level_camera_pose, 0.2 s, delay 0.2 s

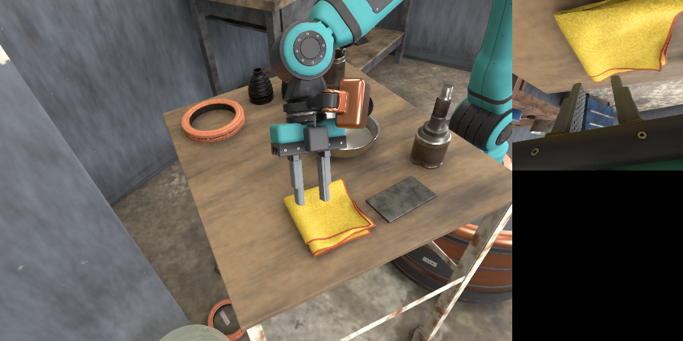R 37 415 363, -1 83 -56, 95 17 24, 33. Camera 1297, -9 69 72, 99 13 0
R509604341499583444595517524033

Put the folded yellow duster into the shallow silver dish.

R502604341524572435594500534033
